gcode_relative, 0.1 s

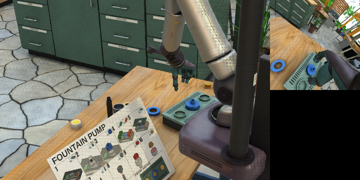R 416 -206 172, -1 0 -100, 16 -99 0, 58, tips 15 11 124, 24 84 125, 6 84 125, -10 40 66, -21 39 59. Base. Camera -495 982 1017, 61 -61 -50, -73 -68 -4

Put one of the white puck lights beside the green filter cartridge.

G91 G1 X15.3 Y16.5 Z5.0 A-0.1 B0.0 C3.3 S49.9
M100 (thumb) 0.5 1.8 0.0
M100 (index) 0.1 -1.8 0.0
M100 (middle) 0.0 -1.5 0.1
